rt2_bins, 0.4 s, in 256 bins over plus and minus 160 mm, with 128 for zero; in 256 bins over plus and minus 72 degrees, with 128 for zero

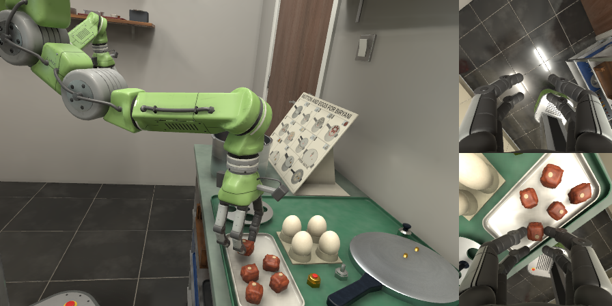R 261 -554 50, 2 -8 -100, -97 -23 0, 25, tips 18 -20 147, 18 21 147, -18 19 146, -18 -18 146. L 465 435 193, 19 7 -98, 33 -94 0, 40, tips 18 28 147, 18 -28 146, -18 -28 146, -18 28 146. Base. Camera -147 -869 409, 70 63 -33, 69 -72 10

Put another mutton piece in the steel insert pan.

0 167 158 164 128 128 141 235 128 128 128 128 128 128 128 128 128 128 128 128 128 128 128 128 128 128 174 128 128 128 128 128 128 128 128 128 128 128 128 128 128 128
